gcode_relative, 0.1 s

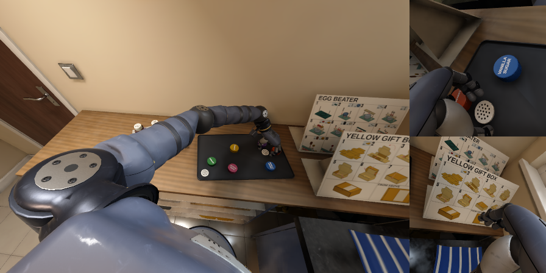R 378 -381 370, 0 0 -100, 100 0 0, 96, tips 15 -12 123, 21 106 124, 4 106 125, -13 107 122, -28 104 102. L 630 -6 30, 0 0 -100, -1 100 0, 46, tips 15 -16 124, 24 -77 125, 7 -77 125, -10 -40 66, -21 -39 60. Base. Head 34 50. Camera 114 42 635, 53 35 -77, 55 -83 0

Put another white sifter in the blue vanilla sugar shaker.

T2 G91 G1 X0.2 Y0.1 Z-3.8
